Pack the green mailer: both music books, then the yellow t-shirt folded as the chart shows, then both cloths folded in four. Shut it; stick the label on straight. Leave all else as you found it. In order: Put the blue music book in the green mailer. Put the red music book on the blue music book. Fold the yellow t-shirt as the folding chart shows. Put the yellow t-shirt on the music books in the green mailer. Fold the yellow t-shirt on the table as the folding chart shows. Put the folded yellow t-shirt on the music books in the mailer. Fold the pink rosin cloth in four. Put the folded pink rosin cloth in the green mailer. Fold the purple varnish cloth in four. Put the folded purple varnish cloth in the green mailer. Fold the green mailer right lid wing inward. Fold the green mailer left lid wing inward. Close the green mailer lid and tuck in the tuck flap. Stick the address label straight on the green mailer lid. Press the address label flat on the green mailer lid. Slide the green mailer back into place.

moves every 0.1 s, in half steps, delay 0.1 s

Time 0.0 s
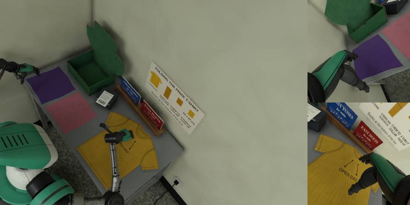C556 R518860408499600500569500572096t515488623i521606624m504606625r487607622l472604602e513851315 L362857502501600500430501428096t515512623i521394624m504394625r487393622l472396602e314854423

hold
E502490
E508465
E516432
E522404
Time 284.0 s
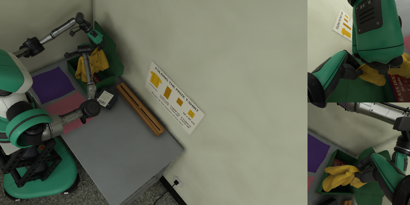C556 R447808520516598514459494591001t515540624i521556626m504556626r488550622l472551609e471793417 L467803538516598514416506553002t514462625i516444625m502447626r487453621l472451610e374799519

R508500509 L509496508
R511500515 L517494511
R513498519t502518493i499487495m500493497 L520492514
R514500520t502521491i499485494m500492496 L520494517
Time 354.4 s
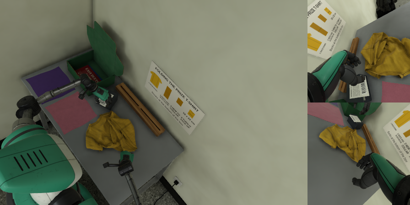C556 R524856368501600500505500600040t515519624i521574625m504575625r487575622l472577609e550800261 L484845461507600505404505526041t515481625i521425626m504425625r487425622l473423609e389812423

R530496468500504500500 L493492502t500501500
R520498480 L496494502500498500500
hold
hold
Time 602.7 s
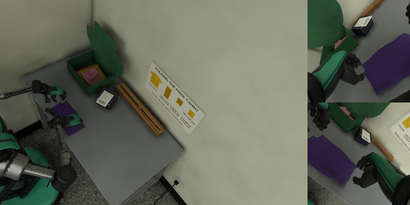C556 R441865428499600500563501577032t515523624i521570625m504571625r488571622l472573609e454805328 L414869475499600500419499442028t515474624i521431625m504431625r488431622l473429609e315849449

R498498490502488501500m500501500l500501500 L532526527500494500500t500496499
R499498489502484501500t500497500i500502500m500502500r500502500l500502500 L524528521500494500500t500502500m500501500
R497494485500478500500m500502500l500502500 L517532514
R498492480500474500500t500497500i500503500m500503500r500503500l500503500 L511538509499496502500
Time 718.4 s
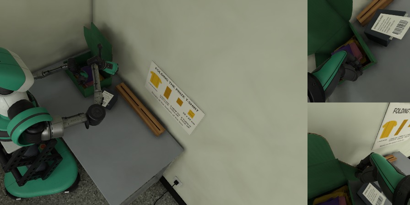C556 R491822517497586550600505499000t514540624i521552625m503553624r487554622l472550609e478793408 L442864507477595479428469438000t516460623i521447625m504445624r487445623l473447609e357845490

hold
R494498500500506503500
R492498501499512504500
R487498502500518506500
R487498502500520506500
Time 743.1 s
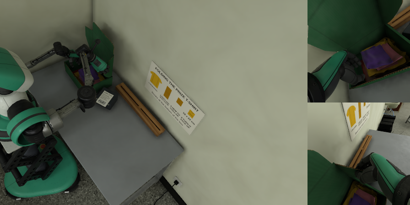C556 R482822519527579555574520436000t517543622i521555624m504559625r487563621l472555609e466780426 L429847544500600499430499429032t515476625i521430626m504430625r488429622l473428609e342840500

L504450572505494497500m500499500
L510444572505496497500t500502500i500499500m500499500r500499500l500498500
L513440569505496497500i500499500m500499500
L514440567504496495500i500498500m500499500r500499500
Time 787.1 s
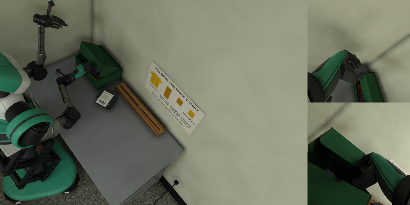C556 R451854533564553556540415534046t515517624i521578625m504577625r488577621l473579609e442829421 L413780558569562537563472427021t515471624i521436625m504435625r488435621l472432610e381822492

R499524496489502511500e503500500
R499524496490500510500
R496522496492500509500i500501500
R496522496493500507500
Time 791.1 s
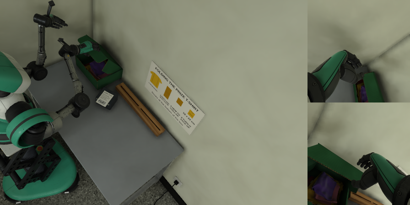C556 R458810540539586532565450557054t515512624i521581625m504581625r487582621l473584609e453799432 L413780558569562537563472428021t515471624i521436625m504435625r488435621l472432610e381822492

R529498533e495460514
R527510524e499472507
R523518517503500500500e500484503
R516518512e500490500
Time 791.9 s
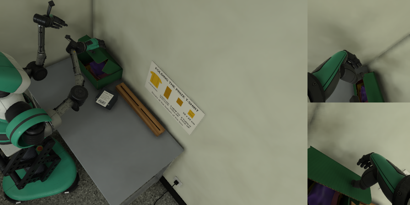C556 R464813547538587532566450556054t515512624i521581625m504581625r487582621l473584609e452792434 L413780558569562537563472428021t515471624i521436625m504435625r488435621l472432610e381822492

hold
R499506499t500499500
R497512497e504496499
R494518494e507494498
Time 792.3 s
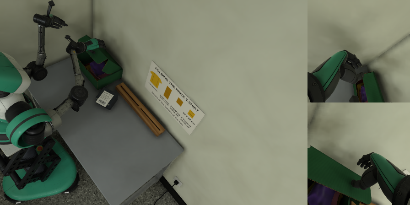C556 R464815546538587532566450556054t515512624i521581625m504581625r487582621l473584609e453792434 L413780558569562537563472427021t515471624i521436625m504435625r488435621l472432610e381822492

R493520493499500501500e507496496
R489526492e507498496
R489528492499500501500e507494496
R490530490499500501500e507502496
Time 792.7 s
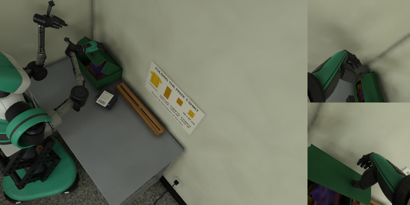C556 R462820545538587531566451557054t515512624i521581625m504581625r487582621l473584609e454791433 L413780558569562537563472427021t515471624i521436625m504435625r488435621l472432610e381823492

R490532490t500499500e504510496
R490536490499500501500
R491532492499500501500
R493534493497500503500
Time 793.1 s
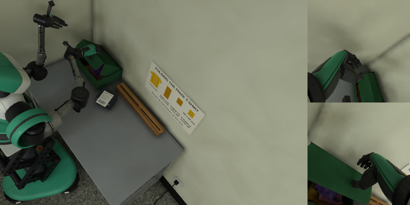C556 R460826542537588530567452557055t515511624i521581625m504581625r487582621l473584609e455794432 L413780558569562537563472427021t515471624i521436625m504435625r488435621l472432610e381823492

R494534494
R496536496499500501500t499500500
R496538496497500503500
R497540497497500503500t499501500
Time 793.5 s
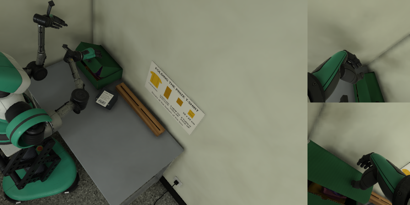C556 R458833541535589529568455558056t515511624i521581625m504581625r487582621l473584609e454797432 L412780558569562537563472428021t515471624i521436625m504435625r488435621l472432610e381823492

R499538499496500504500t499501500i500501500m500501500r500501500l500501500
R503536500494500506500
R507530504494500509500t499500500i500502500m500502500r500502500l500501500
R513528510493500510500t500501500
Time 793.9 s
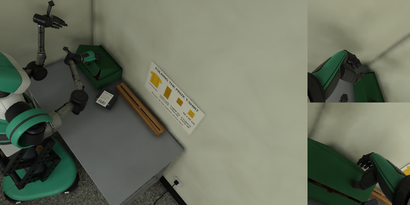C556 R458841541530592525570461560059t514508624i521583625m503583625r487583621l473586609e453800432 L412780558569562537563472428021t515471624i521436625m504435625r488435621l472432610e381823492

R519526512490500510500
R517520511
R511516508t500502500i500498500m501498500r500498500l500498500
R507514504504500496500t500508500i500497500m501499500r500494500l500494500e500500500
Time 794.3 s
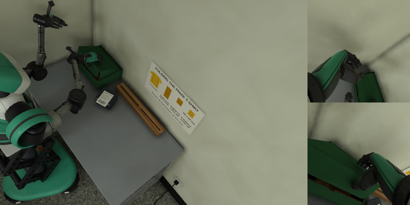C556 R460845543526594521571466562063t514504624i521582625m504582625r487583621l473584610e450800434 L412780558569562537563472428021t515471624i521436625m504435625r488435621l472432610e381823492

R507510501508500491500t501511500i500496500m500498500
R506508500510500490500
R504508501510500490500
hold
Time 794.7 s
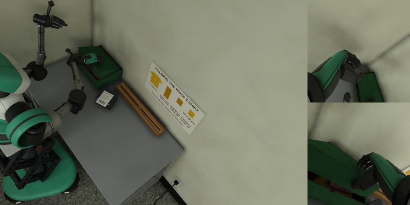C556 R460846543531591526569459560057t515508624i521579625m504581625r487578621l473580609e451801433 L412780558569562537563472427021t515471624i521436625m504435625r488435621l472432610e381823492

hold
hold
R507504501
R507508501
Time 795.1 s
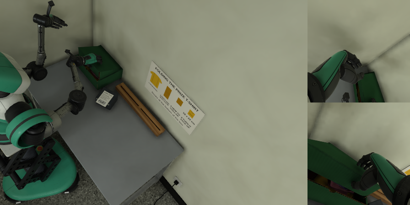C556 R460846543531591527569459560057t514509624i521579625m504581625r487578621l473580609e451802433 L412780558569562537563472427021t515471624i521436625m504435625r488435621l472432610e381823492

R504514501
R503516500
R503518500
R503518500t501509500
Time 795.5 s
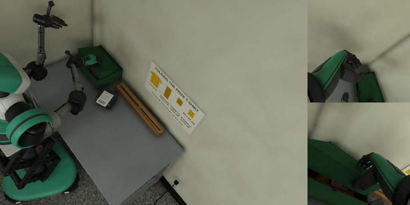C556 R459849542532591527569458559056t515509624i521579625m504581625r487578621l473580609e451803432 L412780558569562537563472427021t515471624i521436625m504435625r488435621l472432610e381823492

R501516499t501510500i500499500
R501512499t500504500i500502500r500503500l500504500
R501510499499500499500
R501510499t500500501i500504500m500502500r500505500l500505500
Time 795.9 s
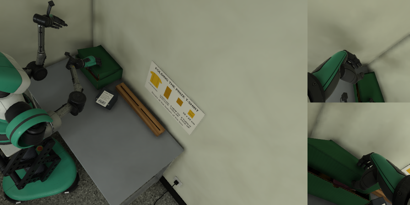C556 R458852542532591527569459560056t515510624i521580625m504581625r487580621l473583610e450804432 L412780558569562537563472427021t515471624i521436625m504435625r488435621l472432610e381823492

R500508497499500501500
R499506496t501502501i500503500m500503500r500504500l500503500
R499506496499502501500t501503500i500503500m500503500r500503500l500503500
R497506497497500503500t500501500i500505500m500505500r500505500l500504499
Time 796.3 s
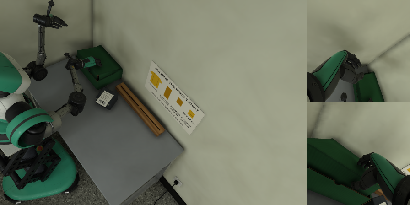C556 R458853541530592525570460560062t515507625i521584625m504584625r487585621l472587609e450805432 L412780558569562537563472427021t515471624i521436625m504435625r488435621l472432610e381823492

R497506497497500503500
R496506496t500499500i500503500m500503500r500503500l500502499
R494508494499500501500i500502500m500502500r500502500l501500500
R493508496t500497500i500502500m500502500r500502500
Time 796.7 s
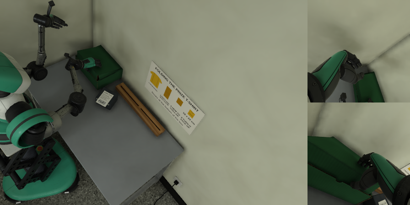C556 R457854540529593524570462561068t515506625i521589625m504589625r487589621l473590608e451805432 L413780558569562537563472427021t515471624i521436625m504435625r488435621l472432610e381823492

R493514496499500501500l500500501
R493516496499500501500t500497500i499501500m501501501r500502500l500502500
R494516494i499501500l499503499
R496514496499500501500t500498500i499501500m501501501r500502500l499503499
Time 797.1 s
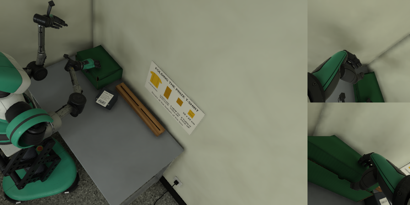C556 R455857539529593523570463561074t515503625i521592625m504592625r487591621l473591608e450807431 L413780558569562537563472427021t515471624i521436625m504435625r488435621l472432610e381823492

R497512497i500501500
R497510497
Rm500499500
Ri500499500
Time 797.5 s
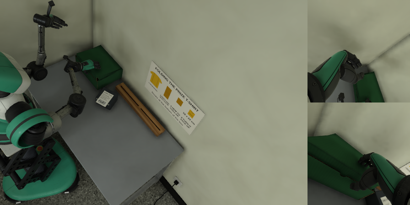C556 R455859538528593523570463561076t515502625i521593625m504594626r487592621l472594608e450808431 L413780558569562537563472427021t515471624i521436625m504435625r488435621l472432610e381823492

hold
Rm500497500
hold
R500502500i501498501
R500504500499500501500t500499500
R499508499i500499500m500497499
R497508500i500499500
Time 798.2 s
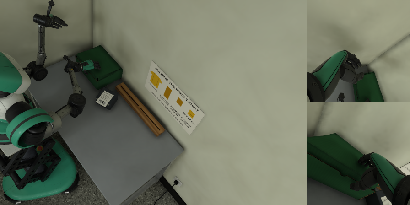C556 R455860538528593523571464561076t515501625i521592626m504592625r487592621l472594608e450808431 L413780558569562537563472427021t515471624i521436625m504435625r488435621l472432610e381823492

R497510500
R499510499r500501500l500501500
R500512500499500501500
R500512500m500499501
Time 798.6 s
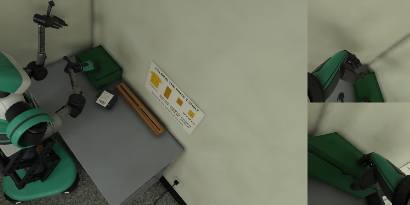C556 R455862538528593523571464561076t515501625i521592626m504592624r487593621l472593608e449809431 L413780558569562537563472427021t515471624i521436625m504435625r488435621l472432610e381823492

R499512499i500500499
R499512499e499498501
R500512500500500503500i500501500
R501510501m500499500
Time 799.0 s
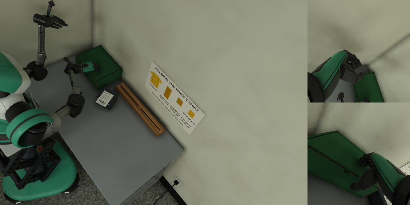C556 R454864538527594522571465561076t515501625i521592625m504592625r487593621l472593608e448809431 L413780558569562537563472428021t515471624i521436625m504435625r488435621l472432610e381823492

R500510500
R500508500
R500508500
hold
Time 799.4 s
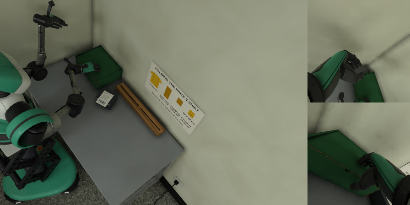C556 R454865538527594522571465561076t515501625i521593625m504592625r487593621l472593608e448809431 L413780558569562537563472427021t515471624i521436625m504435625r488435621l472432610e381823492

Rm500500501
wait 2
R500498500
R500490500
R499482499
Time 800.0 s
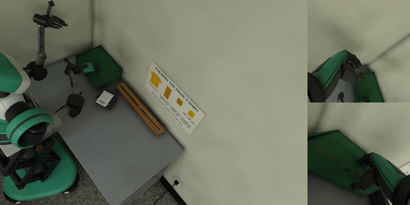C556 R454865538527594522571465561077t515501625i521593625m504593626r487593621l472593608e448809431 L413780558569562537563472427021t515471624i521436625m504435625r488435621l472432610e381823492

R496480499
R491484497t500504500i500498500m500499499
R489490497t500501500r500499500l500501500
R486494495t500503500i500498500
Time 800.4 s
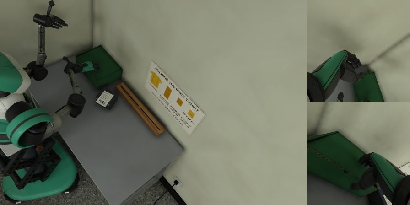C556 R453862537527594522571465561074t515503625i521592625m504592625r487593621l472593608e449808431 L413780558569562537563472427021t515471624i521436625m504435625r488435621l472432610e381823492

R483496495t499500500m500499500r500498500l500499500
R482498493t500504500i500498500
R479498493t500501500m500498500r500498500l500498501
R482498493t500503500i500498500
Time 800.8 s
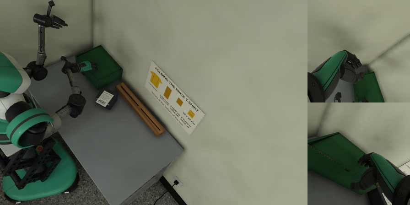C556 R450861536526594522571465561070t515505625i521590625m504591625r487591621l472592608e449809431 L413780558569562537563472428021t515471624i521436625m504435625r488435621l472432610e381823492

R486498495t500499500i500499500
Ri500501500
Ri500501500
hold
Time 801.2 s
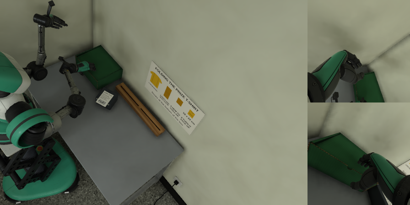C556 R447861535527594522571465561070t515505625i521589625m504590625r487590621l472591609e449809431 L413780558569562537563472428021t515471624i521436625m504435625r488435621l472432610e381823492

hold
R499504499497500503500t500501500i500499500r500498500l500499500
R499508499494500506500t500507500i500496500m500498500r500496500l500497501
R499510499492500509500t500503500m500496500
R499512499492500509500t500508500i500496500m500497500r500497500l500497500
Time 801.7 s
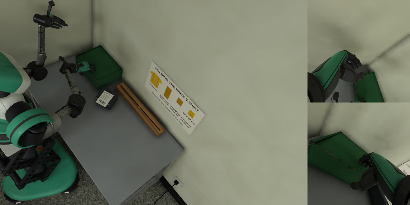C556 R447862535524595520572469562065t515508625i521587625m504589625r487587621l472589609e449809431 L413780558569562537563472428021t515471624i521436625m504435625r488435621l472432610e381823492

R499508496493500510500t500500499i500498500l500499500
R497504494494500509500t500504500i500497500m500499500l500499500
R496500493494500506500t500498500i500499500m500498500
R493498490494500506500e506492500
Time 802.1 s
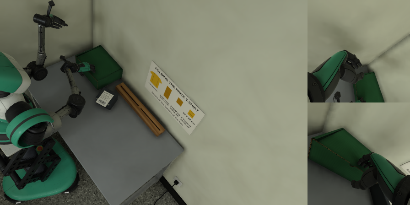C556 R446864534518597515574477563059t515511624i521584625m504587625r487585621l472587609e449809431 L413780558569562537563472428021t515471624i521436625m504435625r488435621l472432610e381823492

R488498486496500504500m500497500
R487500485496500504500
R481500482496500504500m500499500
R480500478496500504500
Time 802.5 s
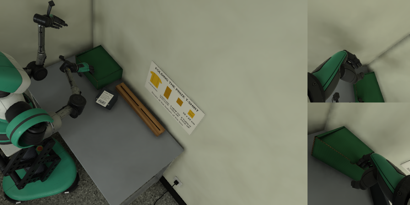C556 R444864531515598512574481564060t515510625i521584625m504585625r487585621l472587610e450809430 L413780558569562537563472427021t515471624i521436625m504435625r488435621l472432610e381823492

R478500476
R477500475497500503500i500499500
R476500474496500504500
R476500474m500498500
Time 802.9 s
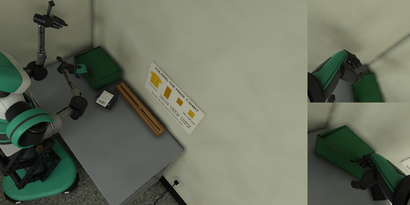C556 R439863526513599510575483564061t515510625i521585625m504586625r487585621l472587610e452810428 L413780558569562537563472427021t515471624i521436625m504435625r488435621l472432610e381823492

R477500475497500503500i500498500
R478500476497500503500m500497501
R481500479496500504500i500497500
R483500480e507498496
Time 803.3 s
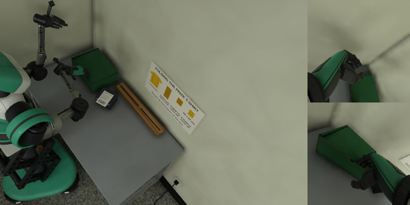C556 R435863521511599509575486565061t515510625i521586625m504586625r487585621l472587610e454812426 L413780558569562537563472427021t515471624i521436625m504435625r488435621l472432610e381822492

R487502485m500496500
R491502489
hold
R497502497i499497500
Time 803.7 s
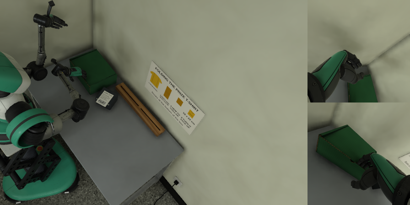C556 R433863518511599508575487565059t515510625i521584625m504584626r487585621l472587610e455812425 L413780558569562537563472427021t515471624i521436625m504435625r488435621l472432610e381823492

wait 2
Rm500498499
Ri500497500m500497499r500499500
R501490499501500499500
R501476499504500496500i500498500m500499500r500498500l500499500
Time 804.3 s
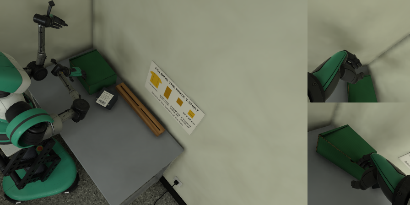C556 R433862518511599508575487565058t515510625i521583625m504583625r487585621l472587610e455811425 L413780558569562537563472428021t515471624i521436625m504435625r488435621l472432610e381823492

R504466496507500493500t500501500r500499500
R507470493510500490500t500502500i500499500m500499501r500498500
R510482484513498487500i500498500m500499500l500498500
R512494473514494486500t500507500i500496500m500498500r500497500l500497500
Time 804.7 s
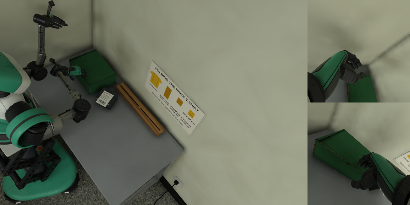C556 R434857517517597515573477564055t515511625i521581625m504582625r487583621l473585610e458810424 L413780558569562537563472427021t515471624i521436625m504435625r488435621l472432610e381822492

R518500456517492483500t500503500i500498500m500498500
R523502442518490481500t500506500i500497500m500498500r500496500l500497500e549498447
R530502429519486480500t500501500i500499500r500499500l500500499e557494435
R534500422521484478500t500503500i500498500r500496500l500497500e558492423
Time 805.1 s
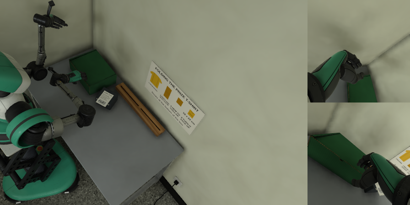C556 R439856506528591529564459565047t515516625i520578625m504580625r487580621l473582609e468810413 L413780558569562537563472427021t515471624i521436625m504435625r488435621l472432610e381822492

R537504419521484478500t500509499i500494500m500497500e554494416
R538502420519484480500t500502500i501497500m500496500r500496500l500496500e547490414
R541506423518486481500t500503500i500498500m500498500e542488413
R543506427518486484500t500498500m500499500l500500499e534486413
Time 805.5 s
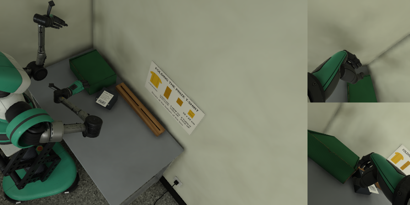C556 R448856490537581546550441564039t515521624i521574625m504576625r487576621l473578609e478808395 L413780558569562537563472427021t515471624i521436625m504435625r488435621l472432610e381823492

R548512427518486484500t500501500i500498500r500498500l500498500e530484406
R553520423520484486500m500498500l500497500e524482401
R558530420520484488500t500502500m500499500r500498500e515482398
R558534420520482488500t500507499i500497499m500498500r500497500l500497500e508484402
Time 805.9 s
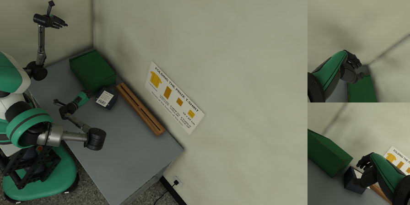C556 R459860475538570561537428559037t515521624i521572625m504575625r488574621l473575609e483805375 L413780558569562537563472427021t515471624i521436625m504435625r488435621l472432610e381822492

R555538426518484490500t500501500i500499500m500496500r500498500e499492415
R548538436517486491500t500503500i500497500m500499500r500498500l500498500e489506425
R535532453514490491500t500498500i500500501m500499500e486512451
R522528471513494493500t500501500i500499500r500499500l500499500
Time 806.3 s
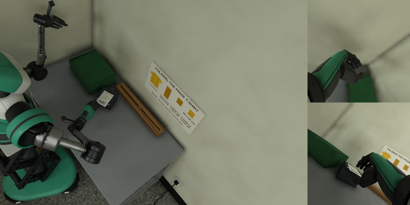C556 R469867462536559572526419553032t515525624i521570625m504573625r488571621l473573609e482805360 L413780558569562537563472427021t515471624i521436625m504435625r488435621l472432610e381822492

R518522495513498493500t500505499i500498499m500497500r500499500
R523518511511500494500t500500501i500499500m500496500r500499500l500499500
R523514517507500496500t500502500i500498500m500499500
R521510515506500497500t500497500i500501500m500499500
